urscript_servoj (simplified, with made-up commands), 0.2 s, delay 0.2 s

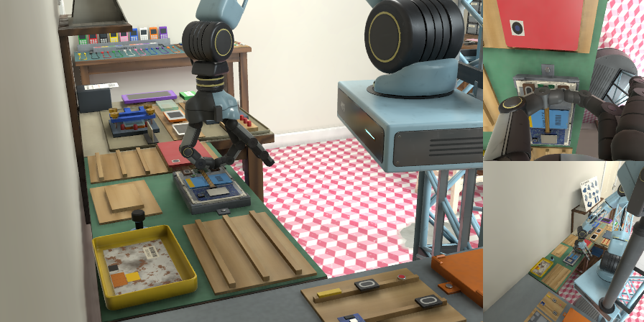R joints 69 43 57 141 -73 37 -145, 445 -130 27, 1 0 -100, -97 -25 -1, 0, tips 0 -10 156, 30 119 162, 0 9 158, -30 120 161. Torso joints 477. Base. Camera 428 1025 442, -4 -94 -33, -100 5 -4
servoj([1.1960, 0.7504, 0.9993, 2.4573, -1.2817, 0.6395, -2.5268])
rq_move(255)
set_thumb([0.000, -0.010, 0.156])
set_index([0.030, 0.119, 0.162])
set_middle([0.000, 0.009, 0.158])
set_ring([-0.030, 0.120, 0.161])
set_torso([0.477])
set_base([0.000, 0.000, 0.0000])

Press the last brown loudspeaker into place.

servoj([1.1548, 0.7799, 0.9438, 2.4520, -1.3457, 0.6227, -2.4762])
set_thumb([0.000, 0.010, 0.142])
set_index([0.030, 0.106, 0.170])
set_middle([0.000, -0.024, 0.134])
set_ring([-0.030, 0.107, 0.170])
set_torso([0.476])
set_base([0.000, 0.000, 0.0001])
